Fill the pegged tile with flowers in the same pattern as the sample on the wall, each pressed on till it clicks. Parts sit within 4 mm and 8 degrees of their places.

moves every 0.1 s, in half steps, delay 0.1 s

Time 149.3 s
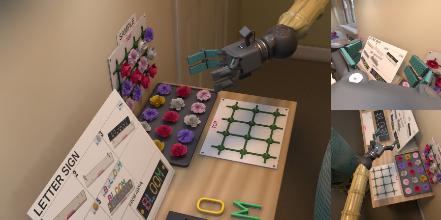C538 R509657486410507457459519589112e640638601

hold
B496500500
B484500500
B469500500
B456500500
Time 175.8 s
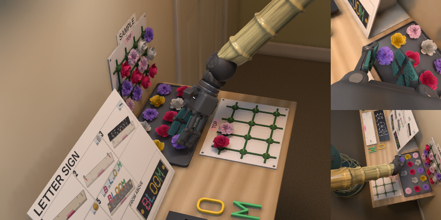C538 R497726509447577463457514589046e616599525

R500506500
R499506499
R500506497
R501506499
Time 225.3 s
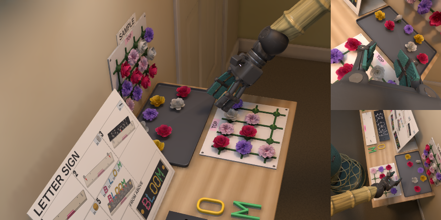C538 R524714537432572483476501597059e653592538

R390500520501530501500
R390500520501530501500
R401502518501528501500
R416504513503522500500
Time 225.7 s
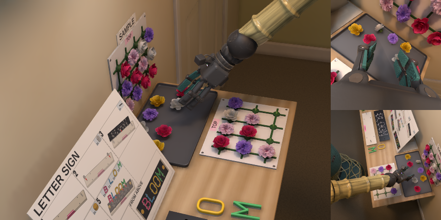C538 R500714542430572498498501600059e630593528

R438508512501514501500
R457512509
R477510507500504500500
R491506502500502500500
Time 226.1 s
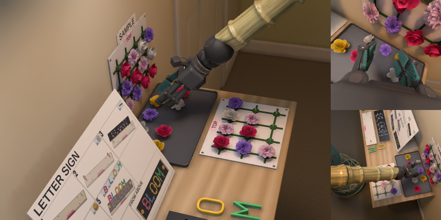C538 R485715544430572506508500600059e615595520

hold
R501502501
hold
hold
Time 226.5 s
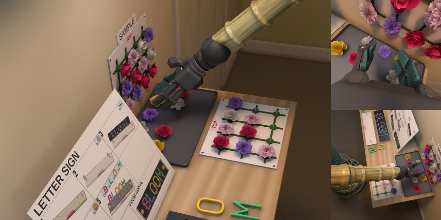C538 R484716545430572506509500600059e613596519

hold
hold
R490510501
R477522501
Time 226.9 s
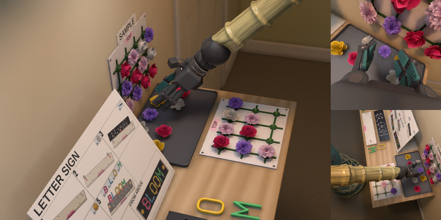C538 R484716545430572506509500600059e614596520

R464536502
R459542505
R461540505
R469532501
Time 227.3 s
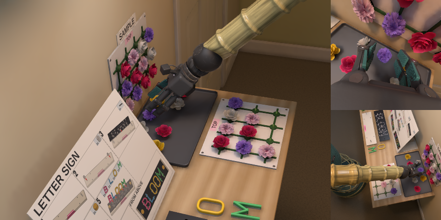C538 R477723545431572506509500600059e606603521

R479522500
R487512501
hold
hold
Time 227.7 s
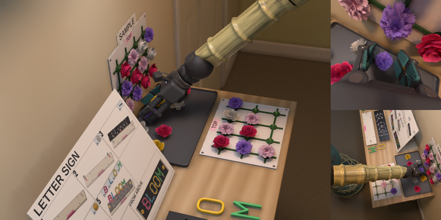C538 R472729546431572506509500600059e601608522

R500498500500500500475
hold
hold
hold
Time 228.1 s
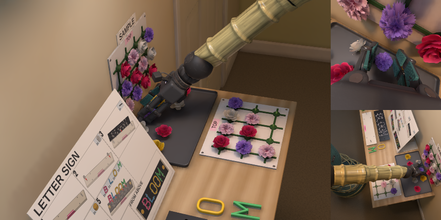C538 R472729546431572506509500600050e601608522

R501498499
R514486498
R529470496
R546454494
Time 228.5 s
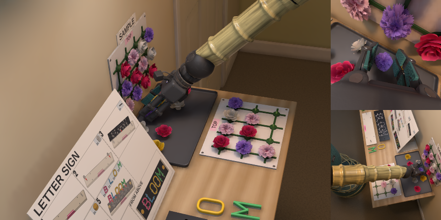C538 R474727546430572506509500600049e602607522

R557446492
R572450485501496499500
R585460475501490499500
R593478466500484500500
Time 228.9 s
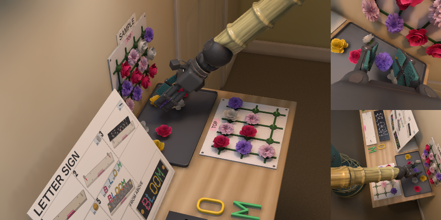C538 R488716543430571506507499600049e615597522

R597494459499480499500
R598502456499478499500
R595500456499476499500
R598502456499476499500
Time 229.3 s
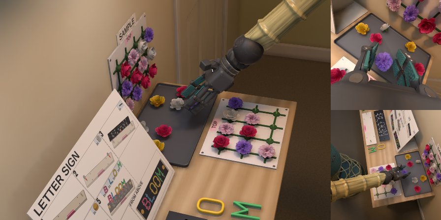C538 R509714534430571496493499600049e636592531

R598502456499476499500
R596502455499476499500e586498525
R596502458500476500500e584498519
R598502456500476500500e580496512
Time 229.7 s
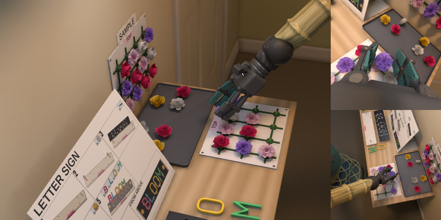C538 R530714525432571483476500597049e656592538

R596502455499478499500e576494505
R598502456500478497500e574492499
R593504458500478497500e571494496
R579514465499486499500e554502503
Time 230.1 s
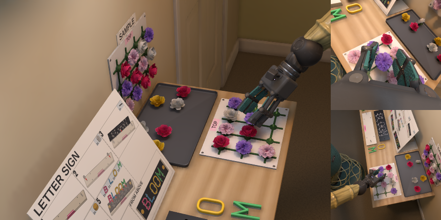C538 R551714515435571473461499592049e674591541

R558526475499494499500e536512514
R531532486e513520521
R510530494e497522521
R500520500
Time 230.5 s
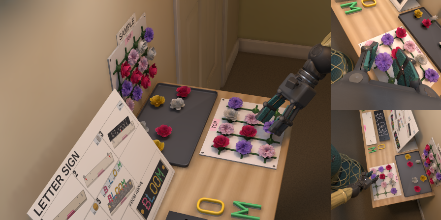C538 R561720511437571470457500590049e683594544

R500510500
hold
hold
hold
R500512500
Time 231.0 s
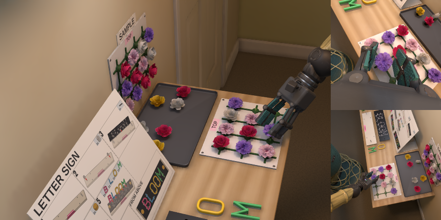C538 R561722511437572470457500590049e682596546

R501522499
R500526500
R500522500
R499518499
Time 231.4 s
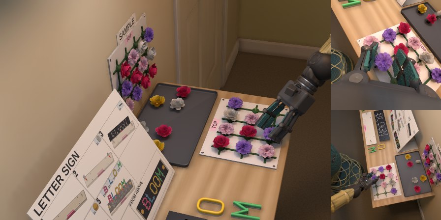C538 R561726511437572470456500590049e681600549

R501518499
R501518499
R501520499
hold
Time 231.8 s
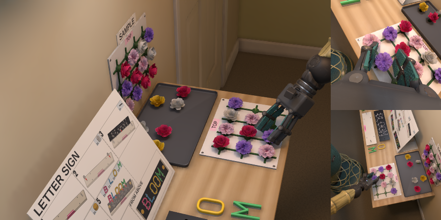C538 R561728511437571469456500590049e681603552

hold
R501510499
R500502500501500499517
R500500500
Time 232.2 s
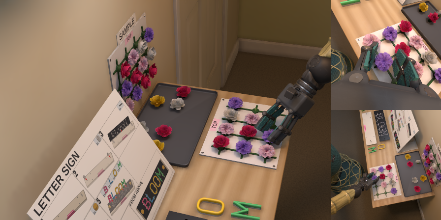C538 R561728511437571469456500590049e681603552

hold
R500498497501500499500
R500494497
R500478500
